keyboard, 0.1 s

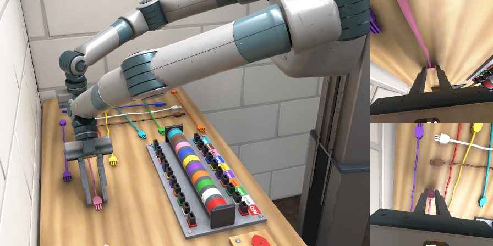R -357 667 1201, -2 100 3, 95 0 31, 23. L -248 690 872, 20 77 -61, 95 0 32, 32. Base. Camera 710, 0 46 89, 100 1 0

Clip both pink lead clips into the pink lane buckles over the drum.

R> r1 x23 L> x32
